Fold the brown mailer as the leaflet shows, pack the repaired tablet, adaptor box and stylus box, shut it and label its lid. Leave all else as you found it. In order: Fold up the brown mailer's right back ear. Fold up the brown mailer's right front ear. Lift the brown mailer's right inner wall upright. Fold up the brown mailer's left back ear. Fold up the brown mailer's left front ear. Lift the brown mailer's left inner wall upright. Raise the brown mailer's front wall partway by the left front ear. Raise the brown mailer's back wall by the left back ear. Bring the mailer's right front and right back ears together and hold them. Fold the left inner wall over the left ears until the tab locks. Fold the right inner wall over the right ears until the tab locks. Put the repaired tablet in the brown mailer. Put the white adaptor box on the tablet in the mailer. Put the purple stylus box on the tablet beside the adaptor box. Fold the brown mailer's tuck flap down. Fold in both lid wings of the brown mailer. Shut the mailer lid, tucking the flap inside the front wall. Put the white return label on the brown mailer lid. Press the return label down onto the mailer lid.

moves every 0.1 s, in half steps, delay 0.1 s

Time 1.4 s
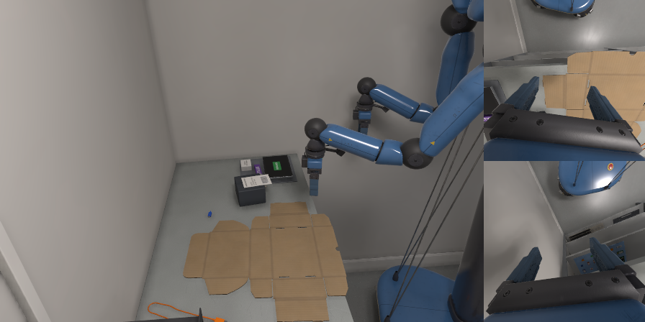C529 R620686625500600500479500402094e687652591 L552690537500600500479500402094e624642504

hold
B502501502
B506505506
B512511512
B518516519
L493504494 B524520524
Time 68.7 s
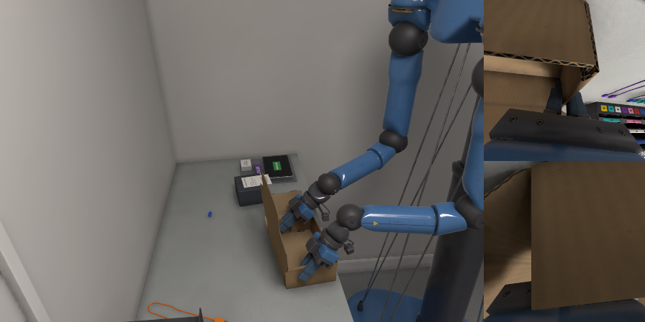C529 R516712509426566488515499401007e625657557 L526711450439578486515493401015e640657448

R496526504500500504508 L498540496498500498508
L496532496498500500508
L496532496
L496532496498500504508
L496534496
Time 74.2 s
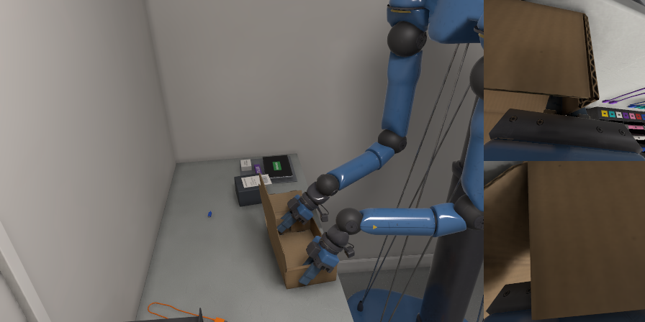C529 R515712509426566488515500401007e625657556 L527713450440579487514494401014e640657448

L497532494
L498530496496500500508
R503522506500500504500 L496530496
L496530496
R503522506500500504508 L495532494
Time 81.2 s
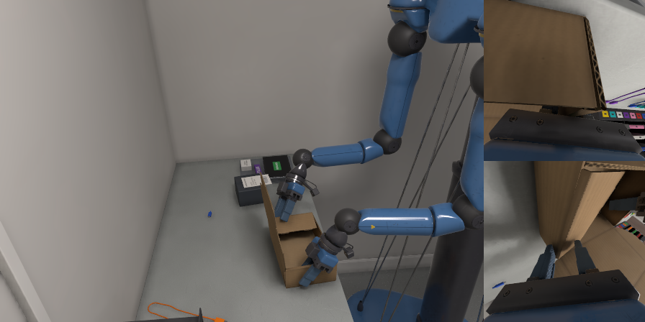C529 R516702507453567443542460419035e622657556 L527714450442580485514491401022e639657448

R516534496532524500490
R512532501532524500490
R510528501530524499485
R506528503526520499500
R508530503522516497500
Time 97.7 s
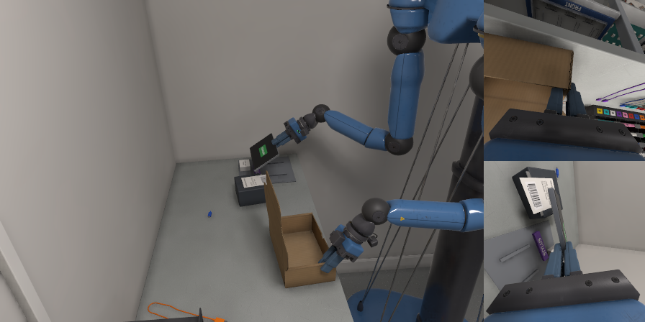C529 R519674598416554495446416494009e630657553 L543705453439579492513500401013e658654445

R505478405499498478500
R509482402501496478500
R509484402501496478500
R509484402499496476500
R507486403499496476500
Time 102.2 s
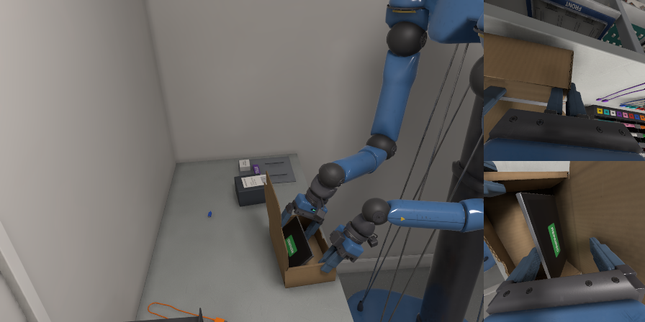C529 R524695481449586494415449489094e610654541 L543705453438578492513500401013e658654445

R514534500503500475500
R512534501503500477500
R510534501502500480500
R510536501502500482500
R508536501502500484500
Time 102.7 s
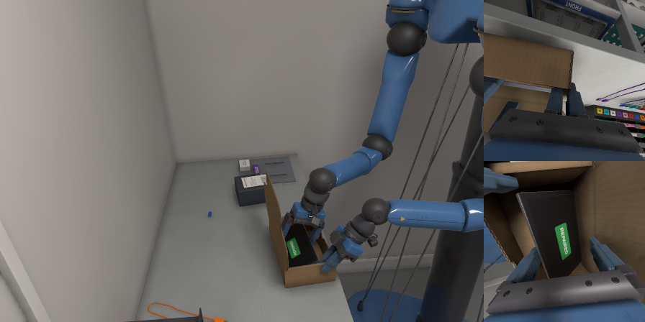C529 R528704482468595496406468488094e605653538 L543705453438578492513500401013e658654445

R506534501502500486500
R504534500503498488500
R502534500501498488500
R498532500501500488500
R498530500503500488500
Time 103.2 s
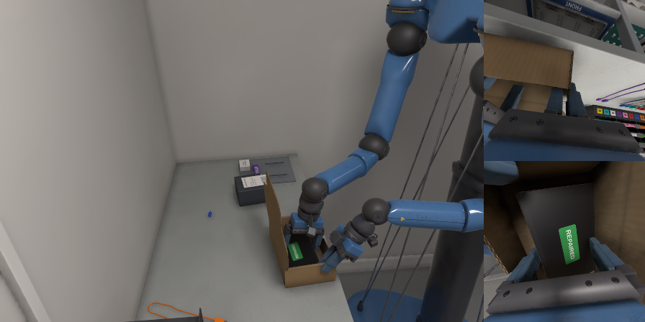C529 R530715482482598498402482488094e600651535 L543705453438578492513500401013e658654445

R500518498501500492500
R502506498
R502500500
R504500500
R504502500
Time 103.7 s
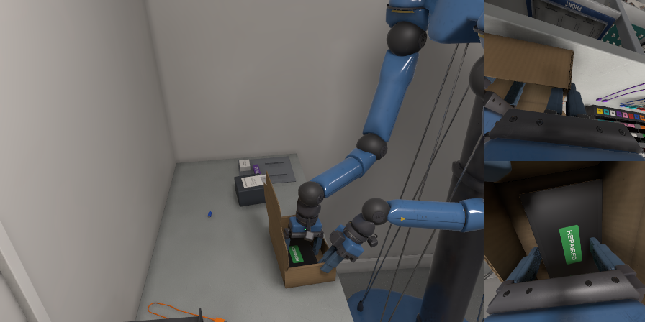C529 R531717482486599498402485488094e599650534 L543705453438578492513500401013e658654445

R502504500
hold
R500502500
hold
hold
R498480500503500490500
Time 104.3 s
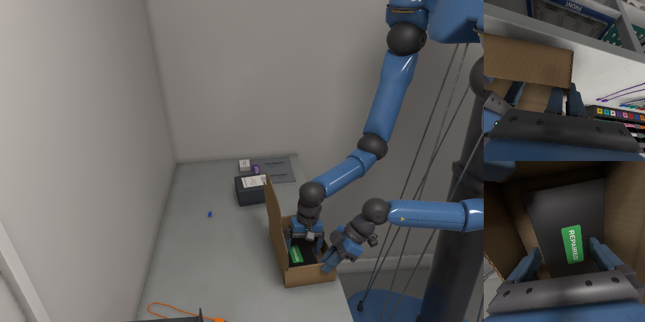C529 R531717482486599498402486488094e600651535 L543705453438578492513500401013e658654445

R498456500502500484497
R498428498490498501500
R500410500478498523500
R499406522475504529500
R492412553477512527500
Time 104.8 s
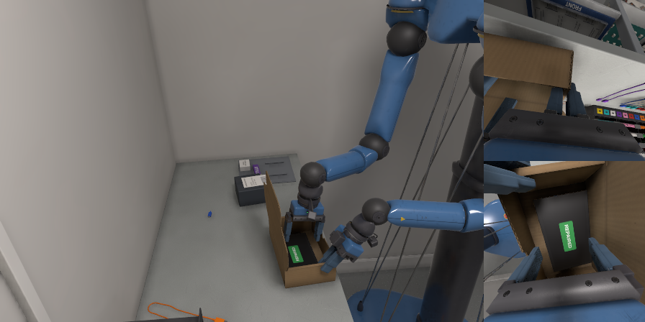C529 R532699483481598489403480489091e602652538 L543705453438578492513500401013e658654445

R482438585486514522500
R472470608496510517500
R468488620506496513500
R468494624512480517500
R470494624516472518500
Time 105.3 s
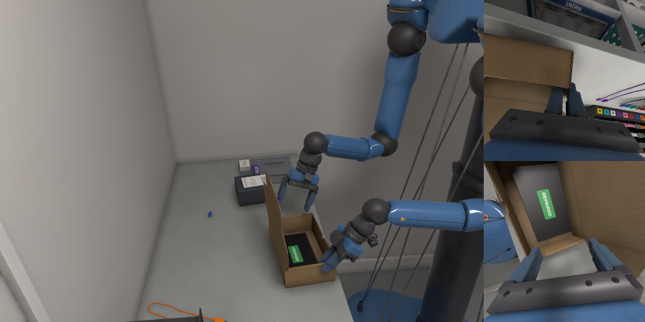C529 R526687510464592483408462493091e615656552 L543705453438578492513500401013e658654445

R470494624520470518500
R466496625524472517500
R462498625526472517500
R462498625528472515500
R462500623530472513500
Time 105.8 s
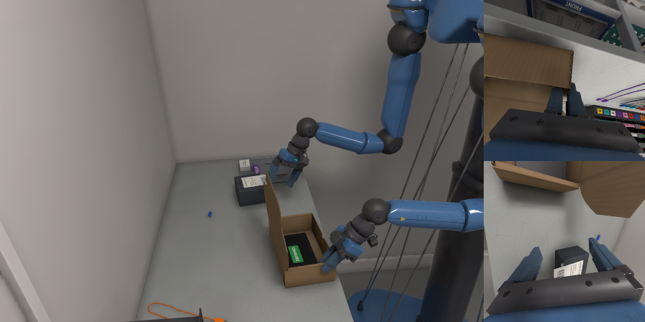C529 R517686548452587490423453457091e621657556 L543705453438578492513500401013e658654445

R460500623532472512500
R462500625531472510500
R462498625533470510500
R460498625535468508500
R462498625535468506500
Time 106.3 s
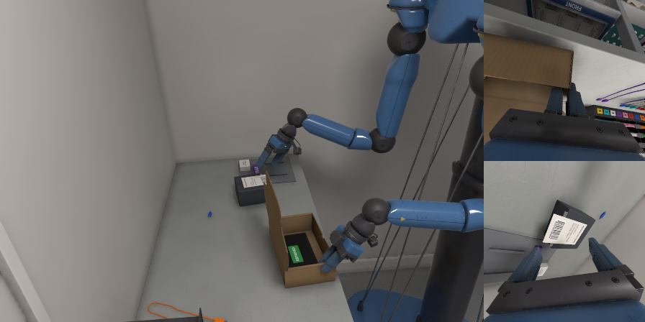C529 R508685578446584500442462428091e616657559 L543705453438578492513500401013e658654445

R462498625537468504500
R460502625536466502500
R460504623536464500500
R457520614531462492500
R453546602526460483500
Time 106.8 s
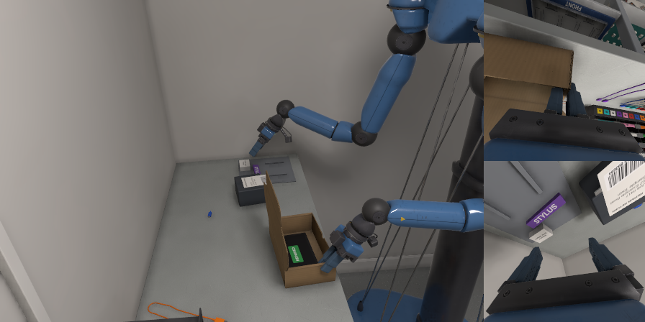C529 R497687615444582507474491404091e598652572 L543705453438578492513500401013e658654445

R453558584518460480500
R461558561507464477500
R469548544501470478500
R481530526500482486500
R491514513501492492500
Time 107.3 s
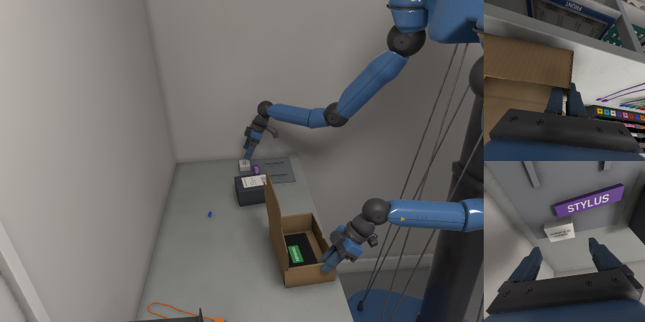C529 R488701631458591498504500400091e579638588 L543705453438578492513500401013e658654445

hold
hold
hold
hold
R496502498
R496506498 L502520498500500498506
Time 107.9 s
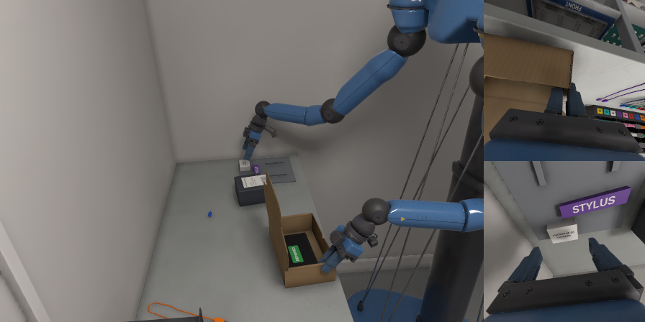C529 R488701632460592498505500400091e577637589 L543705453438578492513500401013e658654445

R494524499500498500500
R494544497
R492552497 L500518498500500498506
R494550499500498500496
R496538500
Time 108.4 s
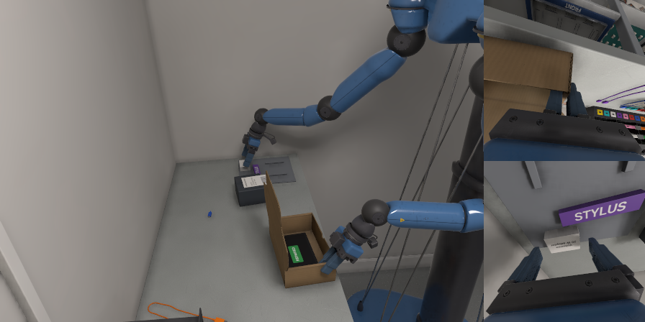C529 R487711631460592498506500400091e575634590 L543706453439579492512500401014e658654445

R500526500
R500516498 L500508500500500500506
R500508498
R500504500502500500496
R500502500 L500508498
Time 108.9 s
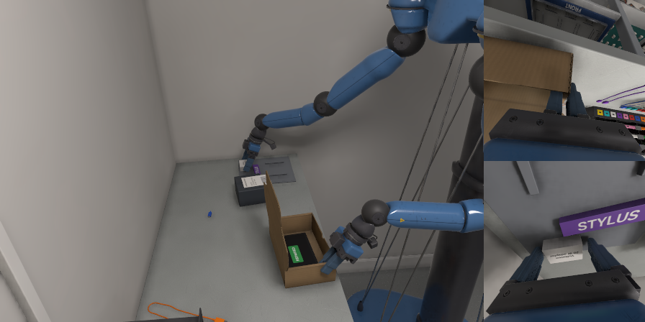C529 R487716631460591498507500400082e571630592 L543707453439579492512500401013e658654445

R500500500500500500496
hold
R500500500500500500496
R498500498
R498500498500500500496
